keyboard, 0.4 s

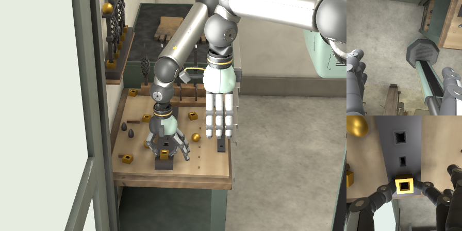R -39 1106 1568, 1 100 0, 100 -1 -7, 22, tips 0 -20 144, 23 77 145, 0 20 146, -23 77 145. L 106 762 1237, 0 100 0, 3 0 100, 126, tips 0 76 145, 23 -74 147, 0 -74 147, -23 -74 147. Base. Camera 2025, 0 52 85, 100 1 0

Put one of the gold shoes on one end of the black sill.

R> z2 thumb 0 -21 8 middle 0 30 15
